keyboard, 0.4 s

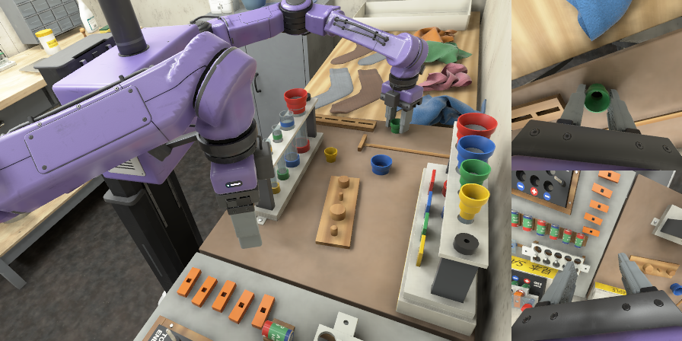R -67 347 324, 0 100 0, -6 0 100, 67. L 314 562 815, -1 100 0, 55 1 -84, 36. Base. Camera 583, -10 63 77, 99 16 0

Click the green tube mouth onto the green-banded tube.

L> a20 r40 s10 x14
